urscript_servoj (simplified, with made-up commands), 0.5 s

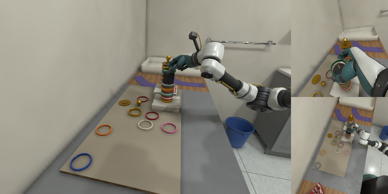R joints 30 55 109 7 -85 111, 550 -563 232, 77 -9 -63, -4 -99 10, 63, tips 16 6 124, 24 82 126, 6 86 125, -10 41 62, -22 40 56. Torso joints 228. Base. Camera 577 180 438, 11 -88 -45, -99 -14 2
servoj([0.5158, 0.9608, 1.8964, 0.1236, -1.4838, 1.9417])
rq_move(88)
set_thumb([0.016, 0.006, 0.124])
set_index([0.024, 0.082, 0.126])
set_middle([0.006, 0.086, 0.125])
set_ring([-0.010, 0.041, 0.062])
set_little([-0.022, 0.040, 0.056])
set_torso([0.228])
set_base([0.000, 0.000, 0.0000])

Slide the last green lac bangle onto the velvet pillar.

servoj([0.3947, 0.9653, 1.8909, 0.0855, -1.3993, 2.0299])
rq_move(127)
set_thumb([0.016, 0.009, 0.124])
set_middle([0.006, 0.083, 0.125])
set_ring([-0.011, 0.041, 0.063])
set_little([-0.021, 0.040, 0.056])
set_base([0.000, 0.000, -0.0002])
